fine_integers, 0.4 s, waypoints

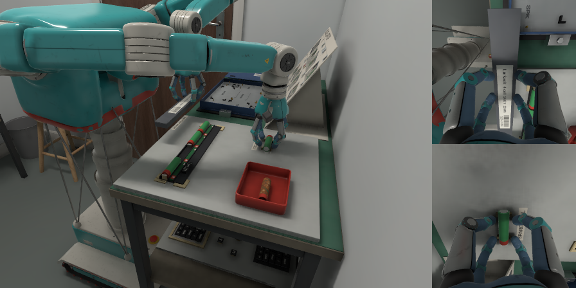R 593 -36 32, 3 0 -100, -73 68 -2, 41, tips 0 -27 124, 28 0 123, 0 27 123, -27 0 123. L 313 47 79, 0 0 -100, 69 73 0, 47, tips 0 32 123, 29 0 122, 0 -28 122, -33 0 123. Base. Camera 659 -661 385, -28 81 -52, 94 34 3
59283,-3585,3153,-12358,28558,-136,4105,0,-2730,12370,2764,0,12335,0,2714,12314,-2749,0,12320,31273,4742,7950,-11622,-29150,13,4682,0,3177,12283,2891,0,12232,0,-2844,12238,-3256,0,12272,0,0,0

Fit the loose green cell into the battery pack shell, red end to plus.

59377,-3582,2962,-12351,28553,-147,2262,0,-1580,12370,1714,0,12335,0,1714,12313,-1699,0,12320,31272,4738,7958,-11622,-29151,16,3167,-100,-25,10688,-614,900,10045,-900,556,10038,1143,800,9473,14,0,0
